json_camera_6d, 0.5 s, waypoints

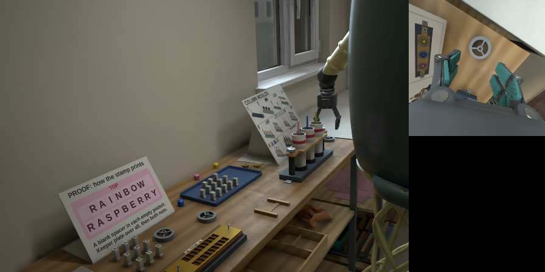R 566 -50 1740, 8 96 26, 89 4 -45, 74. Camera 558, -8 -96 -27
{"arm": {"position": [0.566, -0.050, 1.740], "rotation": [0.441, -0.267, 0.857, 0.894, 0.041, -0.447], "gripper": 0.074}}

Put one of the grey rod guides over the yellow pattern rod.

{"arm": {"position": [0.583, -0.027, 1.774], "rotation": [0.445, -0.280, 0.850, 0.891, 0.049, -0.450], "gripper": 0.074}}
